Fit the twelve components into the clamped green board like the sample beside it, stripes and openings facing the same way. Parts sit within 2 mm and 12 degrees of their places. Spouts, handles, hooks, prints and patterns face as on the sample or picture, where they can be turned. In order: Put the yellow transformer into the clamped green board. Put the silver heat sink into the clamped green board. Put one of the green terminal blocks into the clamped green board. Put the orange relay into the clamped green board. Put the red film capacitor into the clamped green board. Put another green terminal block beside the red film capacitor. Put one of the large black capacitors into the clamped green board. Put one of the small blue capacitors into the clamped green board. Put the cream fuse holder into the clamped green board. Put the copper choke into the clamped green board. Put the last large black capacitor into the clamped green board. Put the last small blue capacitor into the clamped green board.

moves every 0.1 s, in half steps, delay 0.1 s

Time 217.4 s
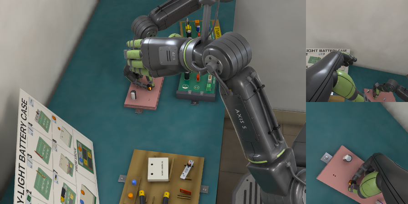C545 R480744520542590491411543515007t515524626i518547622m506545562r490543556l478542551e547674558 L496636435493555583600500509096t515512623i521394624m504394625r487393622l472396602e556673368

hold
hold
hold
hold
hold
R483488510
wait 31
R484490513
hold
R484490513500502500500
hold
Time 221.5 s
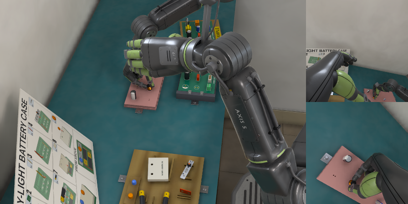C545 R480744520542590491411543516007t516524626i518547622m506545562r490543556l478542551e547674557 L496636435493555583600500509096t515512623i521394624m504394625r487393622l472396602e556674368

hold
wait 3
R484490513500500500500
hold
hold
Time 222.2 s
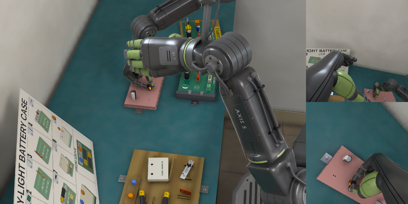C545 R480744520543590491411544515007t516524626i518547622m506545562r490543556l478542551e547674557 L496636435493555583600500509096t515512623i521394624m504394625r487393622l472396602e556673368

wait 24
R484490513500502500500
hold
hold
hold
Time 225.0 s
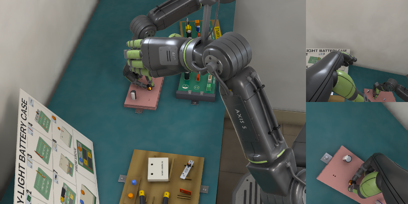C545 R480744520543590491412544515007t516524626i518547622m506545562r490543556l478542551e547675556 L496636435493555583600500509096t515512623i521394624m504394625r487393622l472396602e556673368

hold
hold
hold
hold
R484490513
hold
R482490514
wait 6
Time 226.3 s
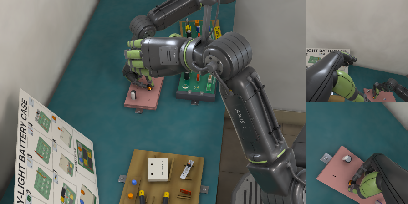C545 R480744520544590490412545515007t516524626i518547621m506545562r490543556l478542551e547675556 L496636435493555583600500509096t515512623i521394624m504394625r487393622l472396602e556673368

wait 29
R484492513
hold
hold
hold
hold
hold
hold
hold
hold
hold
hold
hold
hold
hold
hold
hold
hold
hold
hold
hold
hold
hold
hold
hold
hold
R484492513500502500500
hold
hold
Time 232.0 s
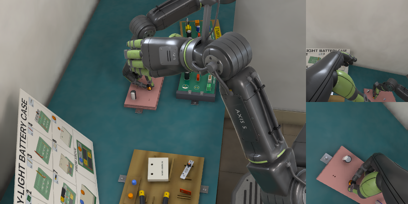C545 R479744520544589490412545516007t516524626i518547621m506545562r490543556l478542551e547675556 L496636435493555583600500509096t515512623i521394624m504394625r487393622l472396602e556673368

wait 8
R484492515500500500500
hold
hold
hold
